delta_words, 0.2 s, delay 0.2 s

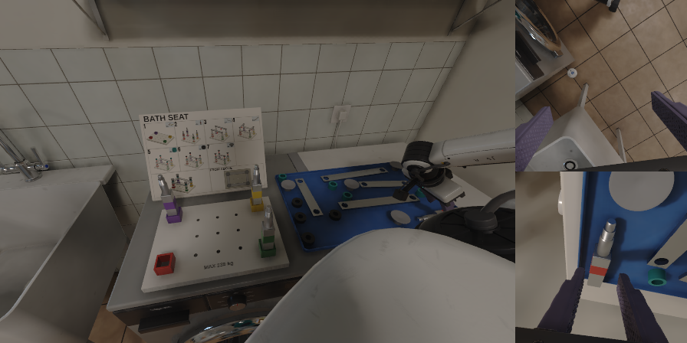R 550 443 423, 67 73 12, -22 4 97, 42. L -404 236 -28, 0 100 0, -27 0 -96, 128. Base. Head -46 37. Camera 521, 0 60 80, 100 0 0

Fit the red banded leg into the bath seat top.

R right 50 down 4 away 6 tipaway 4 cw 2 tipright 8 L right 0 B500500500
